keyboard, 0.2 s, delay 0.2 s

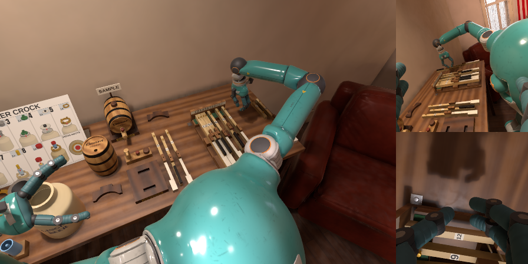R 209 784 857, 16 99 1, 63 -9 -77, 17, tips 0 -18 146, 12 17 147, -12 17 146. L -306 500 260, 81 7 58, 52 35 -78, 126, tips 0 75 145, 12 -74 147, -12 -74 147. Base. Camera 893, 0 75 66, 100 0 0

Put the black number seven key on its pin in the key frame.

R> d13 f2 w21 i1 e15 j1 x1
